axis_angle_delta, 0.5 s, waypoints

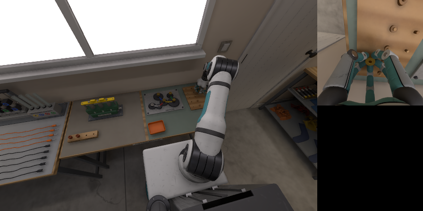R 631 -336 31, 0 0 -100, 73 68 0, 20, tips 0 -18 147, 18 -6 147, 11 15 146, -10 14 146, -17 -6 147. Base. Head -12 56. Camera 13 169 854, 54 -11 -83, -21 -98 0

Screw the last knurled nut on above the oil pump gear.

position: -0.9 7.6 4.5; rotation: 0.00 0.00 1.00 23.8; gripper: 0.6; thumb: 0.0 1.3 -0.7; index: -1.8 0.6 -1.0; middle: -1.1 -1.5 -1.0; ring: 1.1 -1.5 -1.1; little: 1.8 0.6 -1.1
head: -0.1 0.0
